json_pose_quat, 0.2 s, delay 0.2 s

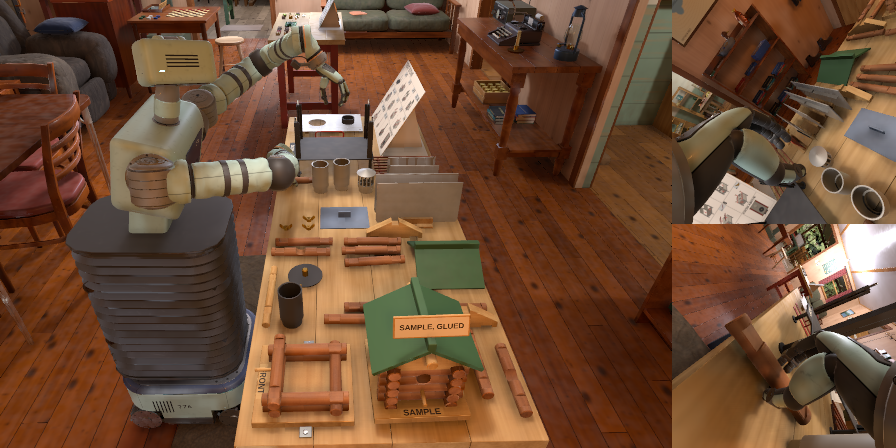R 395 297 18, 27 19 -95, -3 98 19, 33, tips 12 17 104, 18 62 106, 4 62 105. L 531 231 330, 0 0 -100, -96 26 0, 33, tips 13 -17 105, 18 -62 105, 4 -62 105. Base. Camera 515 -1144 836, 1 82 -58, 100 -2 0
{"right": {"position": [0.395, 0.297, 0.018], "rotation": [0.136, 0.000, 0.986, 0.094], "gripper": 0.033, "thumb": [0.012, 0.017, 0.104], "index": [0.018, 0.062, 0.106], "middle": [0.004, 0.062, 0.105]}, "left": {"position": [0.531, 0.231, 0.330], "rotation": [0.000, 0.607, -0.795, 0.001], "gripper": 0.033, "thumb": [0.013, -0.017, 0.105], "index": [0.018, -0.062, 0.105], "middle": [0.004, -0.062, 0.105]}, "base": [0.000, 0.000, 0.000]}

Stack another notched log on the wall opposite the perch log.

{"right": {"position": [0.395, 0.297, 0.016]}, "left": {"rotation": [-0.001, 0.607, -0.795, 0.000], "thumb": [0.012, -0.016, 0.104], "middle": [0.004, -0.063, 0.105]}}
